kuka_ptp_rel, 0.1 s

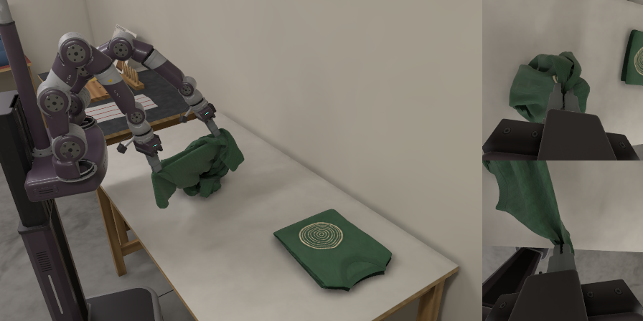R joints -6 -3 26 135 1 13 -28, 320 -161 287, 17 2 -99, 53 -85 7, 3. L joints -16 30 25 80 -3 21 31, 579 48 278, 40 -9 -91, 18 -97 18, 7. Torso joints 828. Base. Camera 294 -1658 1137, 19 85 -50, 97 -25 -6

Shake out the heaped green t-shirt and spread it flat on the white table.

R: PTP_REL {A1 -0.02, A2 0.01, A3 -0.01, A4 -0.01, A5 -0.03, A6 0.01, A7 0.06}
R: GRIP(5.1)
L: GRIP(5.1)
SET_base({forward 0.0, left 0.0, turn_left -3.23})
